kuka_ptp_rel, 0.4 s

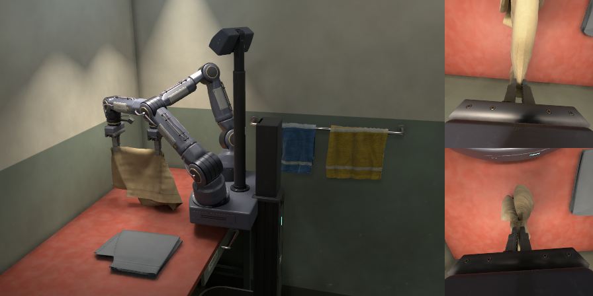R joints -32 26 8 101 -20 68 50, 371 -11 1106, 0 0 -100, 0 100 0, 5. L joints -29 58 -7 44 -12 86 27, 591 -11 1107, 0 0 -100, 0 100 0, 11. Torso joints 583. Base. Camera -479 1758 1768, 27 -91 -32, -96 -28 -2

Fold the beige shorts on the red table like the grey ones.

R: GRIP(1.3)
L: GRIP(5.9)
